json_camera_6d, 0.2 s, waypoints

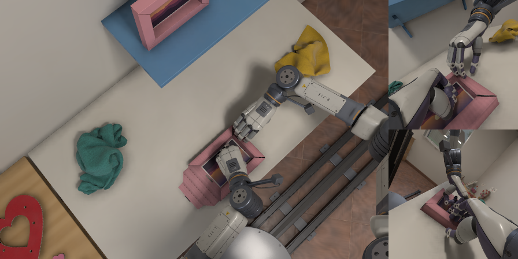R 176 18 1028, -28 51 81, -62 55 -56, 24, tips 15 28 124, 21 66 125, 4 67 125, -13 67 122, -27 69 109. L 134 78 1034, 12 -8 99, 41 91 3, 0, tips 21 -44 80, 17 -48 125, 6 -44 74, -10 -40 66, -23 -39 60. Base. Camera 1816, 0 -24 -97
{"right": {"position": [0.176, 0.018, 1.028], "rotation": [0.735, 0.657, -0.166, -0.619, 0.551, -0.560], "gripper": 0.024, "thumb": [0.015, 0.028, 0.124], "index": [0.021, 0.066, 0.125], "middle": [0.004, 0.067, 0.125], "ring": [-0.013, 0.067, 0.122], "little": [-0.027, 0.069, 0.109]}, "left": {"position": [0.134, 0.078, 1.034], "rotation": [0.907, -0.398, -0.140, 0.405, 0.914, 0.026], "gripper": 0.000, "thumb": [0.021, -0.044, 0.080], "index": [0.017, -0.048, 0.125], "middle": [0.006, -0.044, 0.074], "ring": [-0.010, -0.040, 0.066], "little": [-0.023, -0.039, 0.060]}, "base": [0.000, 0.000, 0.000]}

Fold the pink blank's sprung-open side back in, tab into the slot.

{"right": {"position": [0.176, 0.016, 1.032], "rotation": [0.735, 0.656, -0.171, -0.619, 0.547, -0.563], "gripper": 0.024, "thumb": [0.015, 0.027, 0.124], "index": [0.021, 0.066, 0.125], "middle": [0.003, 0.068, 0.125], "ring": [-0.013, 0.067, 0.122], "little": [-0.027, 0.069, 0.109]}, "left": {"position": [0.133, 0.081, 1.044], "rotation": [0.907, -0.400, -0.134, 0.405, 0.914, 0.010], "gripper": 0.000, "thumb": [0.021, -0.044, 0.080], "index": [0.017, -0.049, 0.125], "middle": [0.006, -0.044, 0.074], "ring": [-0.010, -0.040, 0.066], "little": [-0.022, -0.039, 0.061]}, "base": [0.000, 0.000, 0.000]}
